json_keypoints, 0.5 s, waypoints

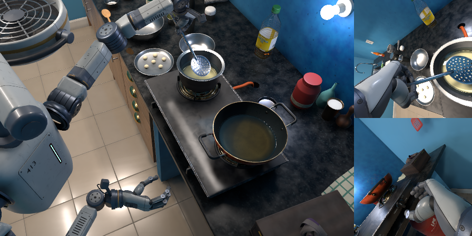R 383 150 75, 41 90 -15, 91 -41 -1, 45, tips 15 17 125, 21 77 125, 4 77 125, -13 77 121, -28 79 109. L 251 700 284, -29 -8 -95, -24 -96 16, 0, tips 17 -34 107, 19 -53 109, 6 -45 62, -10 -43 56, -22 -42 51. Camera 578 -249 1049, -20 57 -80, 94 35 1
{"right": {"points": [334.5, 42.2, 93.6, 353.5, 163.8, 75.6, 413.1, 136.8, 74.8], "thumb": [15.2, 16.6, 124.7], "index": [21.0, 76.9, 125.1], "middle": [3.8, 77.2, 125.2], "ring": [-13.0, 77.5, 121.4], "little": [-27.5, 79.1, 109.3]}, "left": {"points": [285.6, 710.3, 398.2, 249.0, 690.5, 285.2, 253.9, 710.1, 282.0], "thumb": [17.0, -33.9, 106.9], "index": [19.0, -53.3, 108.7], "middle": [6.2, -45.3, 62.3], "ring": [-10.0, -43.0, 55.9], "little": [-21.9, -41.7, 50.6]}}

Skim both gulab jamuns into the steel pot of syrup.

{"right": {"points": [334.6, 41.9, 93.7, 353.6, 163.4, 75.9, 413.0, 136.6, 75.1], "thumb": [15.3, 16.7, 124.8], "index": [20.9, 76.7, 125.1], "middle": [3.5, 77.8, 125.7], "ring": [-13.0, 77.7, 121.5], "little": [-27.5, 79.3, 109.3]}, "left": {"points": [265.5, 719.4, 440.5, 240.7, 694.8, 325.3, 245.9, 713.8, 321.9], "thumb": [16.7, -46.9, 99.7], "index": [23.0, -35.4, 93.7], "middle": [6.2, -44.5, 63.0], "ring": [-10.1, -43.3, 55.8], "little": [-21.1, -40.9, 51.1]}}
